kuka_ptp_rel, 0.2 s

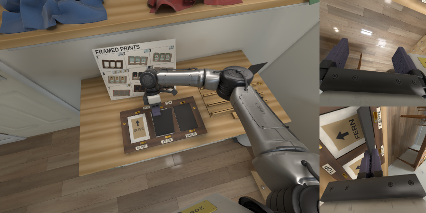R joints 71 25 -89 88 110 -97 -20, 430 -80 952, -64 7 -77, -76 8 64, 2. L joints 35 131 -11 139 134 -84 29, 220 379 1282, 0 0 -100, 0 -100 0, 94. Torso joints 475. Base. Head -20 66. Camera 216 -21 1521, 38 -14 -91, -34 -94 0

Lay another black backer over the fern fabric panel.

R: PTP_REL {A1 -0.09, A2 0.25, A3 0.08, A4 0.15, A5 0.09, A6 0.03, A7 -0.23}
R: GRIP(26.1)
L: PTP_REL {A1 -0.04, A2 0.00, A3 0.05, A4 0.09, A5 0.05, A6 0.08, A7 0.09}
